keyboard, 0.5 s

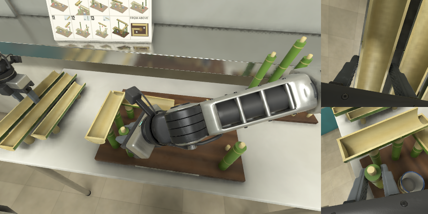R -95 371 203, -66 69 28, 39 0 92, 25. L -509 465 400, 0 100 0, 99 0 -15, 58. Base. Head 8 52. Camera 516, 0 78 62, 100 0 0

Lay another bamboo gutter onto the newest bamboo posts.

R> f1 z15 L> x18
